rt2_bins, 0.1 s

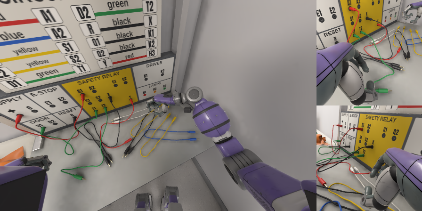R 440 30 916, -21 51 -84, 46 81 37, 11, tips 17 28 107, 17 66 108, 6 43 74, -10 40 66. L 169 378 936, -5 -52 -85, -100 10 0, 12, tips 17 -28 106, 17 -66 108, 6 -44 74, -10 -40 67. Base. Head 0 52. Camera 137 -1 1362, 62 0 -79, 0 -100 0

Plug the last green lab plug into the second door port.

0 128 128 128 128 128 128 225 128 128 128 128 128 128 128 128 128 128 128 128 128 128 128 128 128 128 223 128 128 128 128 128 128 128 128 128 128 128 128 130 124 128 128 128
